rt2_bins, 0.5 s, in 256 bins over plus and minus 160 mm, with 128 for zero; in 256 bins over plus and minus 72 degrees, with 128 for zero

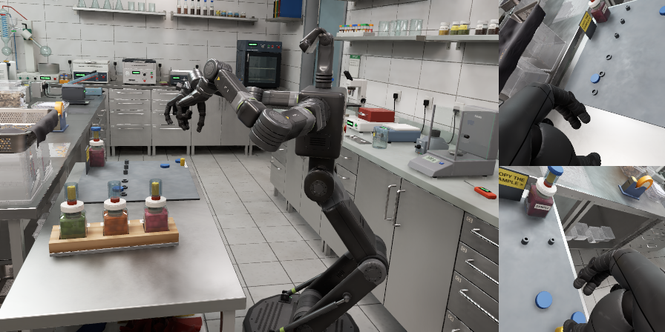R 653 -96 233, 0 1 -100, 97 -26 0, 39, tips 15 20 124, 24 74 125, 6 74 125, -10 41 66, -21 39 60. L 405 340 303, 0 1 -100, -97 24 0, 37, tips 15 -21 125, 24 -73 125, 7 -73 125, -10 -40 66, -21 -39 59. Base. Camera -131 1762 585, 22 -94 -26, -97 -24 5

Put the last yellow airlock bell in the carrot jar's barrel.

0 128 127 128 128 128 128 152 128 128 128 128 128 128 128 128 128 128 128 128 128 128 128 128 127 128 128 128 128 156 128 128 128 128 128 128 128 128 128 128 128 128 128 128 128 132 93 123
